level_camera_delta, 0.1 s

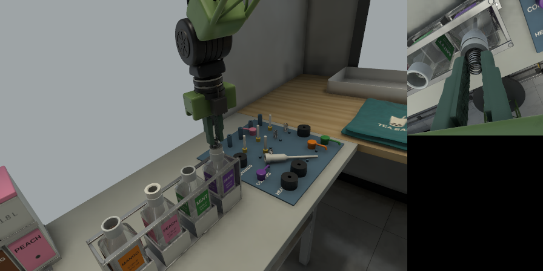R -10 309 506, 0 100 -1, 87 0 50, 15. Base. Camera 500, -6 49 87, 99 13 0

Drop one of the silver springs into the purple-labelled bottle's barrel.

R500510500500500500496 B500500500
